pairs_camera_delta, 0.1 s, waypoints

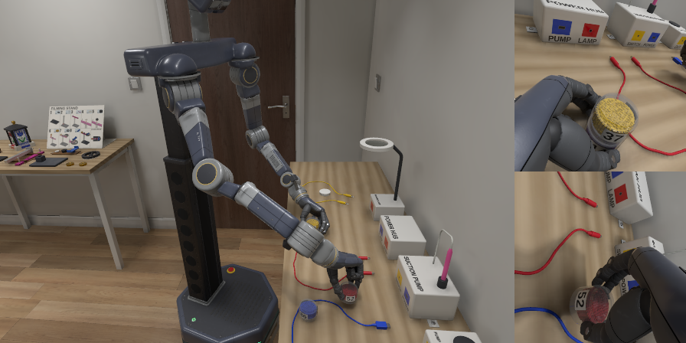R 248 320 878, 29 94 16, 73 -33 60, 42, tips 15 16 124, 23 73 126, 6 73 125, -10 42 56, -22 42 51. L 205 219 1185, -19 87 -46, -96 -7 26, 43, tips 15 -16 124, 24 -74 125, 6 -75 125, -10 -43 56, -22 -42 51. Base. Camera 729, -5 -91 -42

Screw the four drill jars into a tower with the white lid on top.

R: position x=-15 y=-80 z=+44 rotation rx=-1.6 ry=-30.5 rz=-13.9 grip=-14 thumb thumb_x=+2 thumb_y=+29 thumb_z=-7 index index_x=-2 index_y=-15 index_z=-3 middle middle_x=+0 middle_y=-14 middle_z=-4 ring ring_x=+0 ring_y=+0 ring_z=+0 little little_x=+1 little_y=-1 little_z=+1 | L: position x=-1 y=+3 z=+1 rotation rx=+0.7 ry=+5.6 rz=+2.3 grip=-14 thumb thumb_x=+2 thumb_y=-29 thumb_z=-7 index index_x=-2 index_y=+15 index_z=-3 middle middle_x=-1 middle_y=+14 middle_z=-4 ring ring_x=+0 ring_y=+0 ring_z=+0 little little_x=+1 little_y=+0 little_z=+0 | base forward=+1 left=+1 turn_left=+0.0
